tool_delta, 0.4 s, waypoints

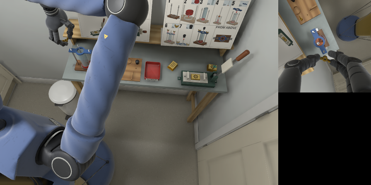R -389 765 694, -1 100 2, -57 1 -82, 25, tips 0 -25 177, 15 19 177, -15 26 178. Base. Camera 1856, 1 90 44, 100 -1 0

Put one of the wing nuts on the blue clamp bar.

R490493536498501500486t500504499i500500500m500495499 B500500500
